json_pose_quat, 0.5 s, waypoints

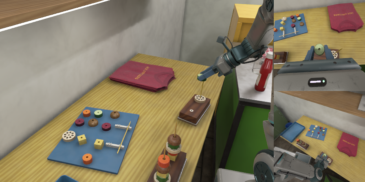R 232 -488 222, 70 -15 -70, -21 -98 -1, 34. Base. Camera 312 374 657, 20 -82 -53, -97 -23 0
{"arm": {"position": [0.232, -0.488, 0.222], "rotation": [0.037, 0.917, -0.102, 0.383], "gripper": 0.034}, "base": [0.000, 0.000, 0.000]}

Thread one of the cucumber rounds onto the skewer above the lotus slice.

{"arm": {"position": [0.181, -0.520, 0.242], "rotation": [0.070, 0.906, -0.174, 0.378], "gripper": 0.031}}
